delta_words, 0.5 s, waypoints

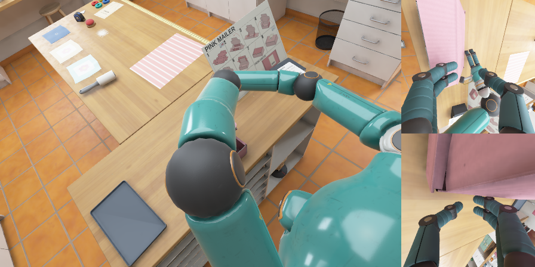R -128 804 549, -40 84 -36, -33 -50 -80, 18, tips 0 -18 146, 12 17 147, -12 17 146. L -78 593 454, -28 91 32, -61 -42 67, 38, tips 0 28 146, 12 -27 147, -12 -27 147. Base. Camera 1697, -15 82 55, 98 18 0

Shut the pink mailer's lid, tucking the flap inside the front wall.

R right 0 open 1t500501499i500500500m500500500 L right 6 down 36 near 4 tipnear 2 ccw 1 tipright 2 close 1t500500500m500500500 B500500500
